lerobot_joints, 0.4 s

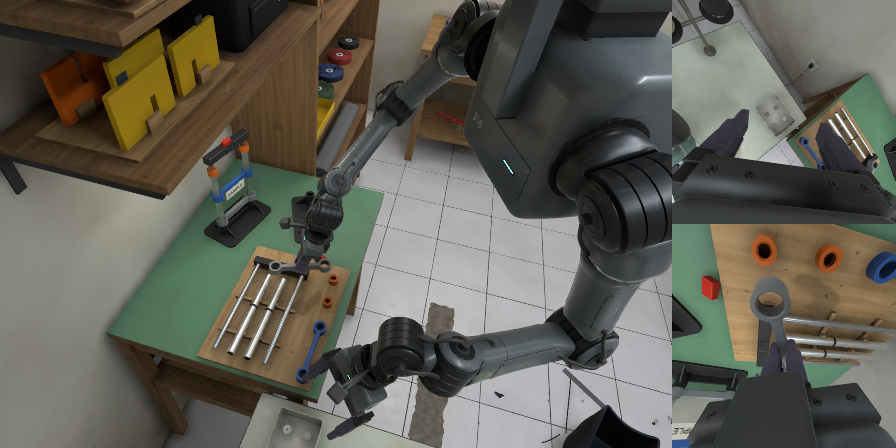R joints 12 38 -55 91 -23 -54 -95, 406 -207 104, 33 -2 -94, 6 100 0, 11. L joints -20 0 11 128 -30 -74 -136, 410 270 313, 54 1 -84, 31 -93 19, 94. Torso joints 697. Base. Camera 473 563 1088, -14 -67 -73, -99 15 5
{"right_j1.pos": 12.2, "right_j2.pos": 37.6, "right_j3.pos": -54.9, "right_j4.pos": 91.1, "right_j5.pos": -23.4, "right_j6.pos": -53.8, "right_j7.pos": -95.5, "right_grip.pos": 12, "left_j1.pos": -20.0, "left_j2.pos": -0.4, "left_j3.pos": 10.9, "left_j4.pos": 128.1, "left_j5.pos": -30.1, "left_j6.pos": -73.9, "left_j7.pos": -136.2, "left_grip.pos": 100, "t1.pos": 697.2, "forward.pos": 0.0, "left.pos": 0.0, "turn_left.pos": 0.0}

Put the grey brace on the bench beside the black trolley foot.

{"right_j1.pos": 6.2, "right_j2.pos": 40.5, "right_j3.pos": -47.7, "right_j4.pos": 93.6, "right_j5.pos": -22.5, "right_j6.pos": -58.2, "right_j7.pos": -83.7, "right_grip.pos": 0, "left_j1.pos": -20.0, "left_j2.pos": -0.3, "left_j3.pos": 10.8, "left_j4.pos": 128.1, "left_j5.pos": -30.0, "left_j6.pos": -73.9, "left_j7.pos": -136.2, "left_grip.pos": 100, "t1.pos": 697.1, "forward.pos": 0.0, "left.pos": -0.1, "turn_left.pos": 0.0}
